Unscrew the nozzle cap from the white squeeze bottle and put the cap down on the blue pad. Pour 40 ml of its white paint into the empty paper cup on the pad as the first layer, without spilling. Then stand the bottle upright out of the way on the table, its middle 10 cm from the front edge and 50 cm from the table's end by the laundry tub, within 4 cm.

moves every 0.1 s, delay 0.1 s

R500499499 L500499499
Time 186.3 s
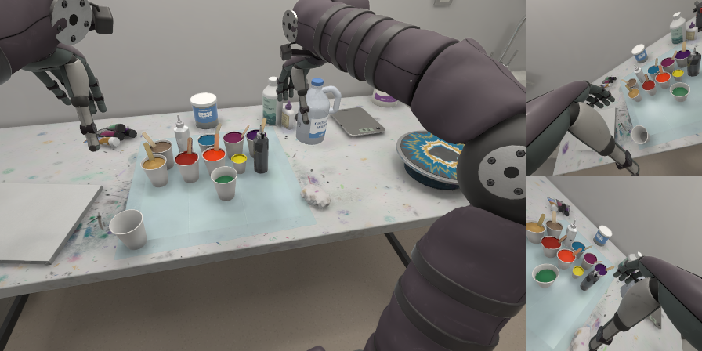C542 R517580407500600500461500592114t515476637i521609641m504609641r487610636l472611618e558539297 L428559350500600500539500408114t515524637i521391641m504391640r487390636l472389618e425535238

Lm500502500
Li498500500m500520499r500512501l500503502
Li496500500m500552482r501549491l498528508
Li495500500m502564459r502570464l501567494
Li496500500m503547445r503557438l505574459
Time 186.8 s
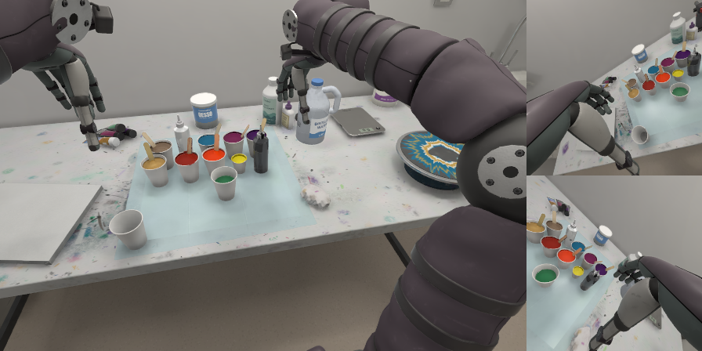C542 R517580407500600500461500592114t515476637i521609641m504609641r487610636l472611618e558539297 L428559351500600500539500408098t515525637i518391641m504432630r488427632l471409625e425535239

Lr502526453l506542441
Lr502505474l504510458
Lm500501495r501500491l502499484
Rt500501500i500499500m500499500r500499500l500499500 Lt500499500i500501500l501499493
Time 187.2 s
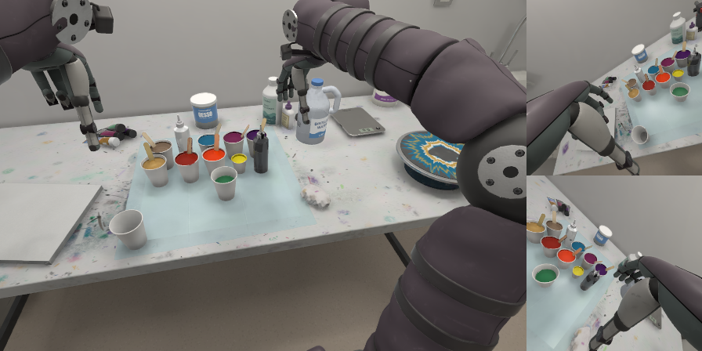C542 R517580407500600500461500592114t515476637i521609641m504609641r487610636l472611618e558539297 L428559351499600500539500408082t515525637i515391641m507465581r491468572l477469567e425535239

R498500497500500501500t500511502i500488500m500488500r500488500l501490503 L499501502501499499500t500489502i500512500
R496501496500501504500t500512502l501489502 L499505507502498498500t500486502i500512500
R491504493499502508500t500516501i500489500m500488500r500488500l500486501 L497511518504495495500t500485502i500512500
R486507490498503513500t500513500i500488500m500488500r500488500l500488500 L496518530507493493500i500512500
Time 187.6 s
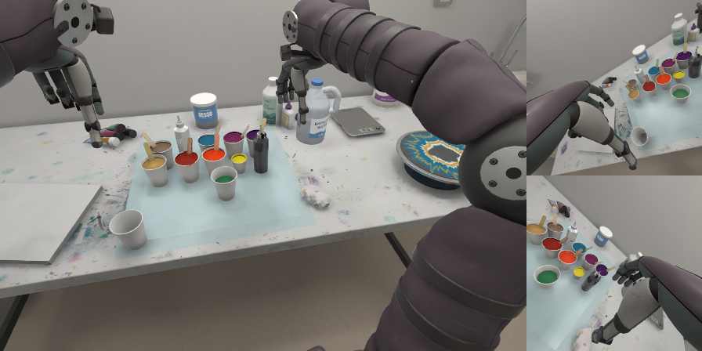C542 R516581406496600499462499592092t515489640i521597641m504597641r487597636l473598621e558538296 L428561353502600502541501409063t515512639i515403641m507465580r491468570l478468562e425535240

R481509487497503518500t500505500i500489500m500489500r500489500l500496500 L494524541510490490500i500512500
R478511485497504521500t500504500i500495500m500495500r500495500l500496500 L493528547512488488500i500512500
R477512483496504522500m500501500r500497500 L493530551512487487500t500496498i500512500
R476514483496504523500t500507501i500498500m500500499 L494531552513487487500t500491499i500510500
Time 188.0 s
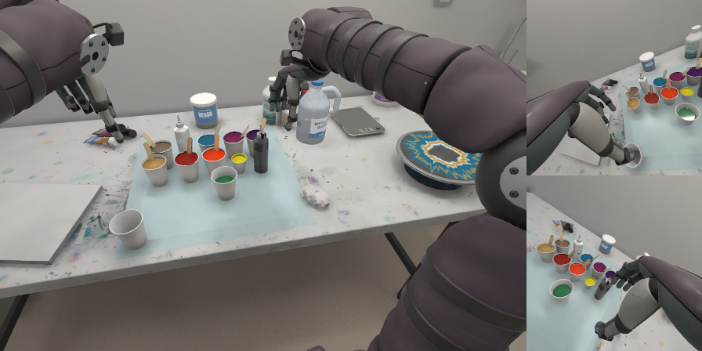C542 R507585402473596496466495594075t515498640i521588641m504588641r488587636l473590621e560538292 L426570370514598515553506416048t515506640i515420641m507465580r491468570l478468562e425536247

R475514483496504523500t500501500i500499500m500499500 L493532553513487487500t500489500i500505500
R475514483496504523500t500503500i500497500m500498500 L493532553513487487500t500489500i500502500
R475513483497505523500t500498500i500499500m500500501 L493532553513487487500t500498500i500505499m500500499r500500499
R475514483496505523500t500498500m500498500 L494532553513487487500t500491500i501515497m500500497r500500497l500500498
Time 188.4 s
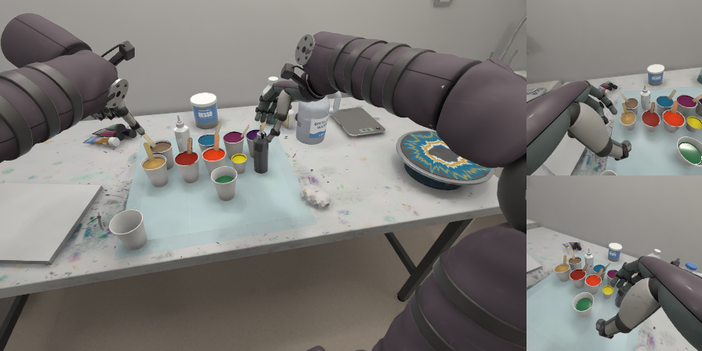C542 R497590396448585493473491596070t515501640i521585641m504587641r488586636l473589621e562537288 L424581390524592532567508426033t515493640i515426640m507465580r491468570l478468562e426538258

R475515483496505523500 L494532552514487487500t500499500i500499500m500499500r500501500l500500501
R475516482496504523500 L494532552514487487500t500498500m500500501r500500501l500500501
R474516482496504523500 L494532553513486487500
R474515482496504523500 L495532553513486487500
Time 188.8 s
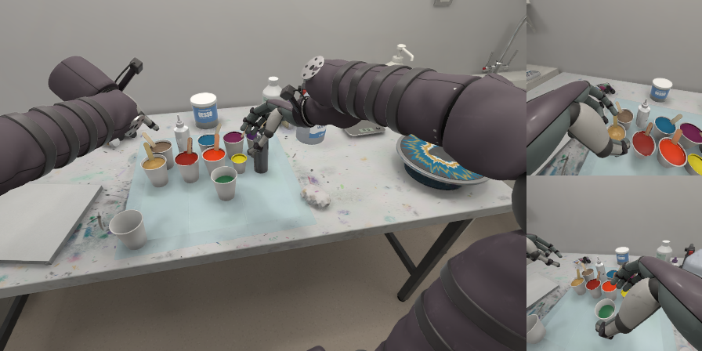C542 R487595390426567493481489598071t515499640i521585641m504585640r488586636l473589621e563537286 L422592409531581550579507439030t515491640i515426640m507465580r491468570l478468563e430543271

R473515482496504523500 L496533554513487487500
R473516482496504523500 L495533553513487487500
R472516482496504523500 L496530550512488488500
R472515483496504523500 L498526544511489490500
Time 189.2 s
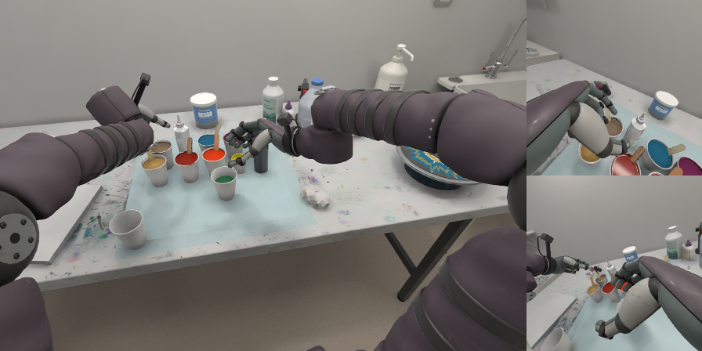C542 R477600383411544494489491599071t515499640i521585641m504585640r488586636l473589621e563538289 L420604429534568565588502452030t515491640i515425640m507465580r491468570l478468563e439552288

R473514483497504522500 L501520535508492493500
R475513485497504521500 L504515525505495496500
R480511488498504518500 L504509516503498498500
R486507491498503513500 L502506509
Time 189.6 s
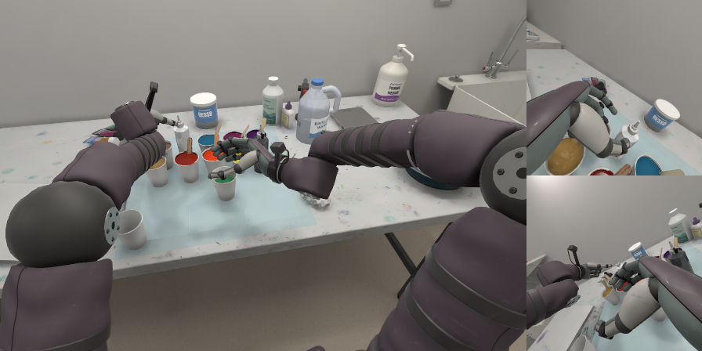C542 R469603378403523496494493600071t515499640i521585641m504585640r488586636l473589621e562539294 L421609439533561572591500458030t515491640i515425640m507465580r491468570l478468563e446560296

R492504494499502508500 L501502504
hold
hold
hold
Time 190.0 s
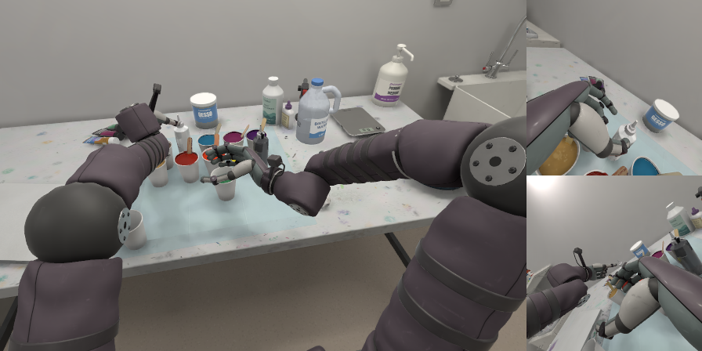C542 R466604377401514498497494600071t515499640i521585641m504585640r488586636l473589621e560540299 L421610441533560573591500458030t515491640i515425640m507465580r491468570l478468563e448562299

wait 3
R499498498 L499498497
hold
hold
L499499498
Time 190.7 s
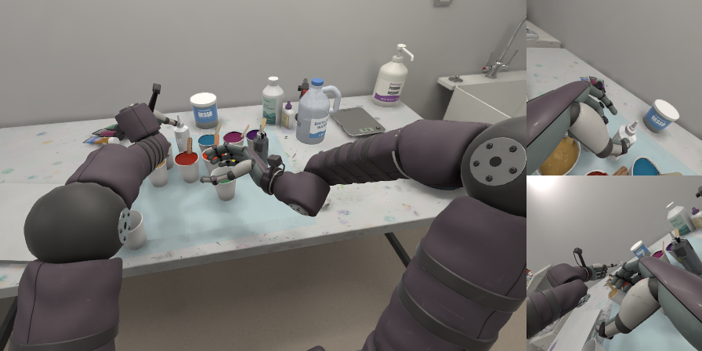C542 R466604377401514498497494600071t515499640i521585641m504585640r488586636l473589621e561540299 L421610440533560573591500458030t515491640i515425640m507465580r491468570l478468563e448562299

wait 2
L501502502t500499500i500501500
L503505506t500494499i500505499m500500499r500500499l500500499
L505510512t500496500i500504500m500500501r500501500l500501500
L506512516t500495499i500505499m500500499r500500499l500500499
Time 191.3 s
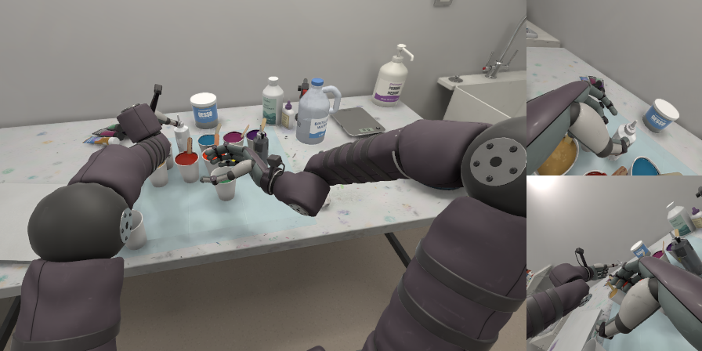C542 R466604377401514498497494600071t515499640i521585641m504585640r488586636l473589621e560540299 L422612442533560573591500459025t515487639i515428640m507465579r491468570l478468562e448563300

L508515519t499500500i500500501m500500501r500500501l500500501
L508514519t500498500i500505500m500500499r500499499l500500499
L507512516t500502501i500499501m500500501r500500501l500500501
L505508511t500501500
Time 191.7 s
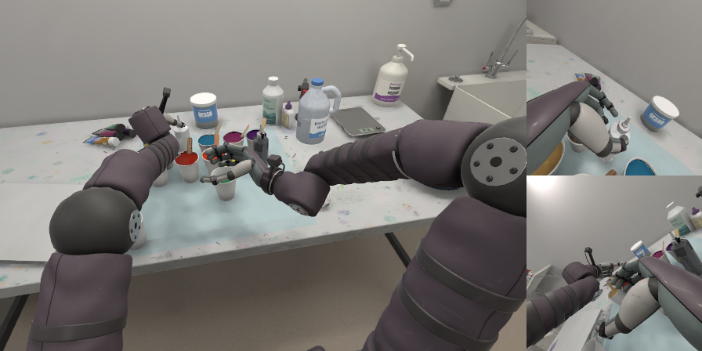C542 R466604377401514498497494600071t515499640i521585641m504585640r488586636l473589621e561540299 L424617449533560572591500458021t515485639i515432640m507465580r491468570l478469562e447570305

L503504506
hold
hold
hold
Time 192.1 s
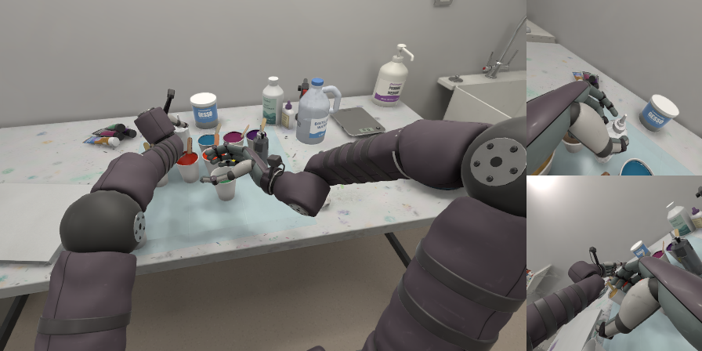C542 R466604377401514498497494600071t515499640i521585641m504585640r488586636l473589621e561540299 L425619451533560573591500458024t515486639i515430641m507465580r491468570l478468563e446574308

Lt500495500i500506500
hold
Lt500495500i500506500
Lt500496500i500506500
Li500506500
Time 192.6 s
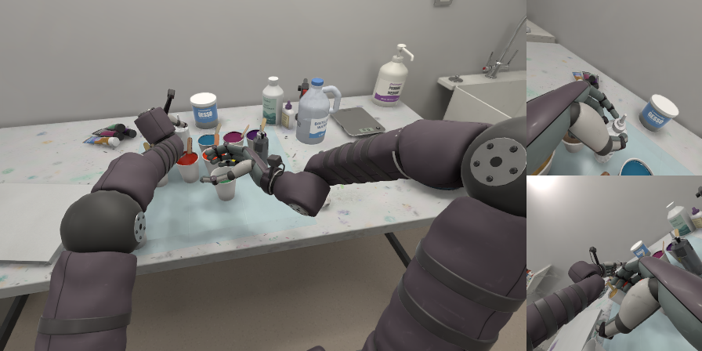C542 R466604377401514498497494600071t515499640i521585641m504585640r488586636l473589621e561540299 L425619451533560573591500458014t515481639i515437641m507465580r491468570l478468563e446574308

Lt500496500i500506499
Lt500496500i500506499
Lt500498500i500504499m500500499r500500499l500500499
Lt500490498i501511496m500500497r500499497l500500497
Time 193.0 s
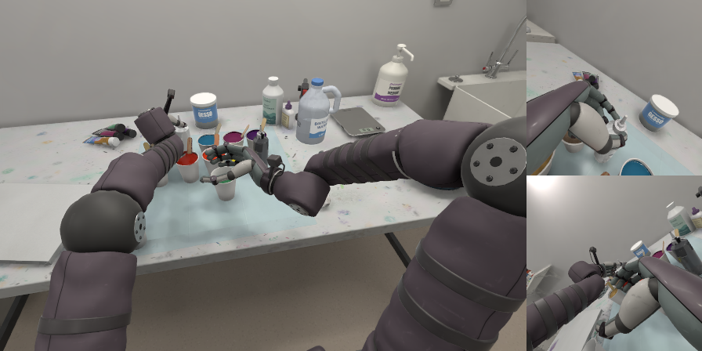C542 R466604377401514498497494600071t515499640i521585641m504585640r488586636l473589621e561540299 L425619451533560573591500458011t515479640i515441641m507465580r491468570l478468563e446574308

Lt501483496i502518493m500500496r500500496
Lt502481495i503519492m500500496r500500496l500499497
Lt502480495i503520492m500500496r500500496l500499497
Lm500500496r500499496l500499497
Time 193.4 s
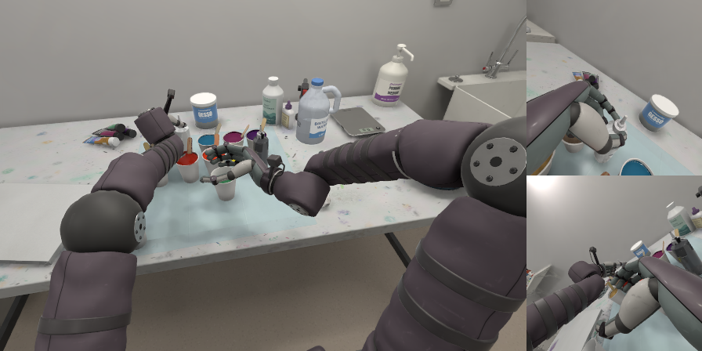C542 R466604377401514498497494600071t515499640i521585641m504585640r488586636l473589621e561540299 L425619451533560573591500458009t515477639i516442641m507465575r491468565l478467559e446574308

Lm500500496r500499497l500499497
Lm500500496r500499497l500499497
Lm500500496r500499497l500499497
hold
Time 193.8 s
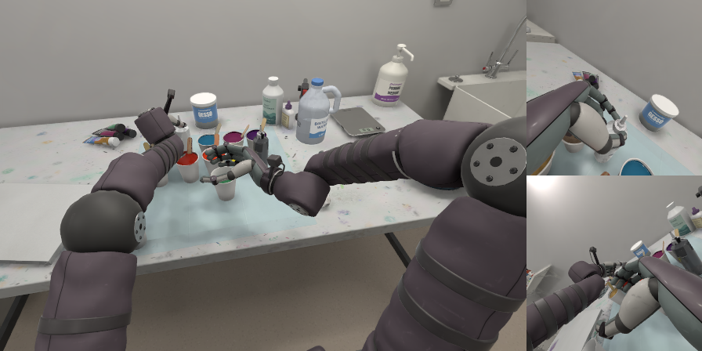C542 R466604377401514498497494600071t515499640i521585641m504585640r488586636l473589621e561540299 L425619451533560573591500458009t515477639i516442641m507465570r491466561l478466555e446574308

Lm500499497r500499497l500499498
hold
L500498499m500498498r499498498l499499498
hold
